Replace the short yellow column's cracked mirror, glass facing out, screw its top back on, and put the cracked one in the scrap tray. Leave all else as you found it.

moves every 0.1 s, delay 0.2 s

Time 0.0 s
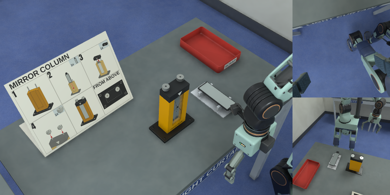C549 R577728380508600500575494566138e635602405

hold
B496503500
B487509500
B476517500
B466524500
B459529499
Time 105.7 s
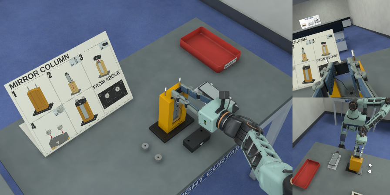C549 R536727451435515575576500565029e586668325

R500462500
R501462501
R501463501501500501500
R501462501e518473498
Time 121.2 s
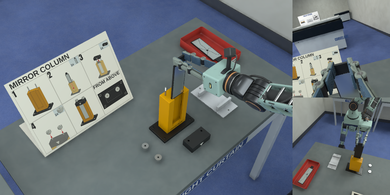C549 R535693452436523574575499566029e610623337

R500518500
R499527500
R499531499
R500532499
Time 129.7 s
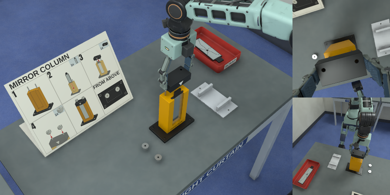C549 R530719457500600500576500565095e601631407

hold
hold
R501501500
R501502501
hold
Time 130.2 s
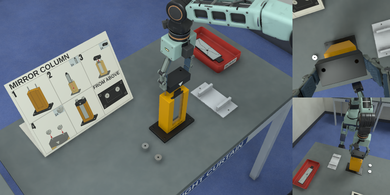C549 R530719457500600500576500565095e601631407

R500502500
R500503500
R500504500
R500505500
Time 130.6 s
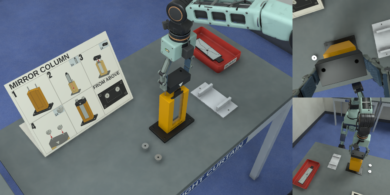C549 R530720457500600500576500565095e601631407

R500505500
R500505500
R500504500
R500504500
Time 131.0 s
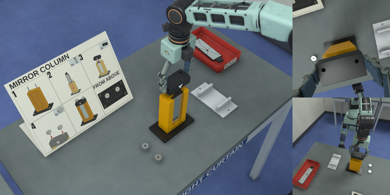C549 R530723457500600500576500565095e600632407

R500504500
R500505500
R500505500
R500504500
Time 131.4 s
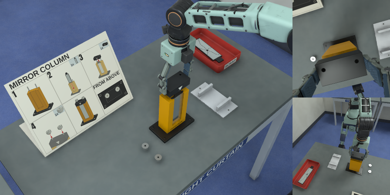C549 R530725457500600500576500565095e600632408

R500504500
R500505500
R500505500
R500505500
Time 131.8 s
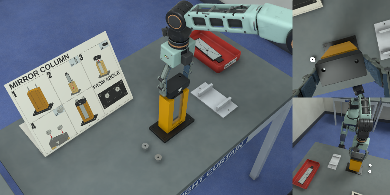C549 R530727457500600500576500565095e600633408

R500504500
R500505500
R500505500
R500505500
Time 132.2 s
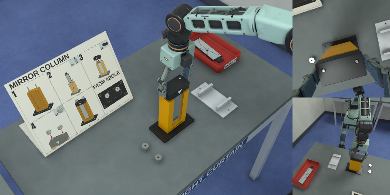C549 R530730457500600500576500565095e599633408

R500504500
hold
hold
R500501500500500500514
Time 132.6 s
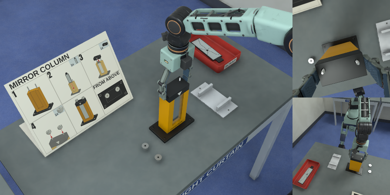C549 R530731457500600500576500565095e599634408

hold
hold
hold
hold
hold
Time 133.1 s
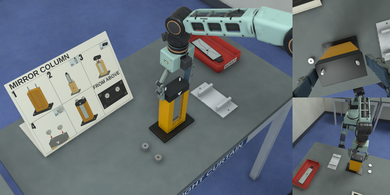C549 R530731457500600500576500565110e599634408

R500490500
R500478499500499500496
R499466494500497500500
R497464487500493500481
R490474471500484500500
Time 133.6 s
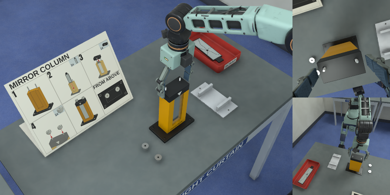C549 R530725457500600500576500566106e600631407

R485490456500476499472
R482500449500472499500
R482502449500471500475
R482508451500470500500
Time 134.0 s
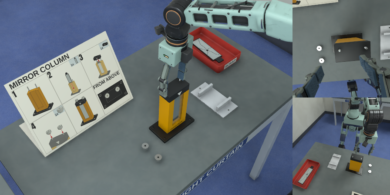C549 R525716443500600500555500583075e601627401

R483517453500469499482
R487531465499470499500
R491542477499472500497
R496550489499476500500
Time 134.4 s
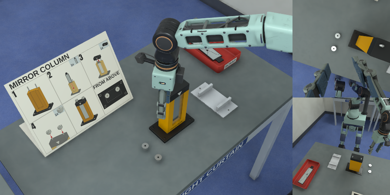C549 R517722422500600501512499599048e598629396

R498553496500480500500
R499555500500482500500
R499553501500482501500
R500552501500482501500
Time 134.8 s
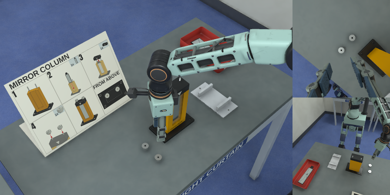C549 R516743417501600500478500598047e592636399

R500547501500484501497
R500537500500487500500
R500524500500492500500
R500512500500496501500
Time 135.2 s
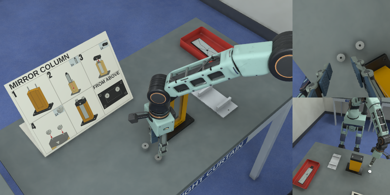C549 R516766418501600500452501588044e587646403

hold
hold
hold
hold
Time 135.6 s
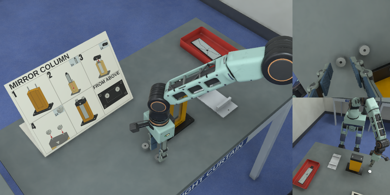C549 R516769418500600500449500586044e586648403

hold
R500510500
R501519500
R501521500
R500517500
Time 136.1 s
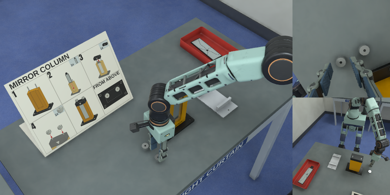C549 R516772417500600500449500586044e585650404

R500510500
R500504500
hold
hold
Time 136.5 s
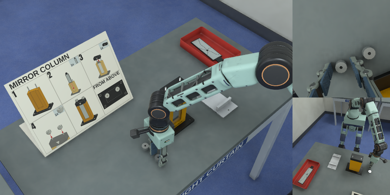C549 R516778417500600500449500586044e584653404

R500500500500500500460
R500500500500500500460
R500500500500500500460
R500500500500500500468
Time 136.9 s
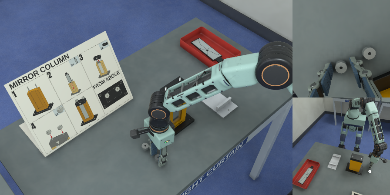C549 R516778417500600500449500586032e584653404

hold
hold
hold
hold
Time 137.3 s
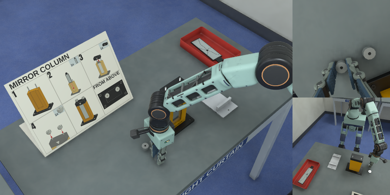C549 R516778417500600500449500586024e584653404

R500491500500496500500
R500480500500492500500
R501466500501487500500
R501456500501483499500
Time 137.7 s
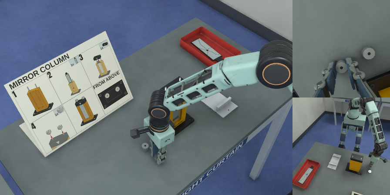C549 R516774417500600500444500583024e585650404

R501450500500480499500
R500448500499479499500
R500449500500479499500
R500448500500479499500
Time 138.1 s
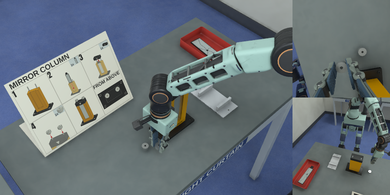C549 R516754417500600500423500564024e592640404

R501449499500479499500
R501448501500479500500
R501449507500476500500
R503453515500474499500
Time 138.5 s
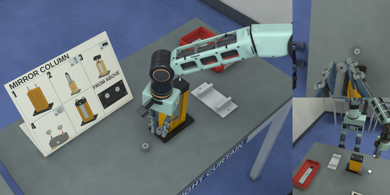C549 R516731417500600501407499536024e599631404

R505463528500471499500
R506475540500470499500
R507488548500471499500
R507498550500473499500
